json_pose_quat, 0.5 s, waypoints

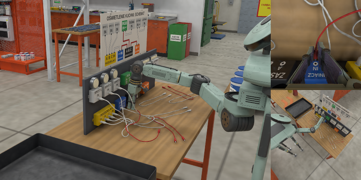R 845 -215 55, 12 0 -99, -1 100 0, 11. Base. Camera 118 1287 729, 40 -86 -32, -90 -44 3
{"arm": {"position": [0.845, -0.215, 0.055], "rotation": [0.059, -0.005, 0.998, -0.001], "gripper": 0.011}, "base": [0.000, 0.000, 0.000]}

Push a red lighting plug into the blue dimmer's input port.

{"arm": {"rotation": [0.059, -0.004, 0.998, -0.001], "gripper": 0.000}}
